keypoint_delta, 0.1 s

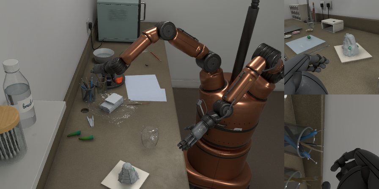R -204 785 1364, -3 67 74, -99 -10 5, 14, tips 14 21 90, 14 58 92, 5 36 62, -8 34 55. L 213 841 923, -66 71 24, 33 -1 94, 81, tips 12 19 99, 18 -97 100, 3 -98 101, -11 -98 98. Camera 957, 2 56 83, 100 -4 0

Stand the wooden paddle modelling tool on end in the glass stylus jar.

R527489505509521478502516487t500500500i500500500m500501499r500500500 L500500500499500496502500504t500501501i500500500m500499499r500500500
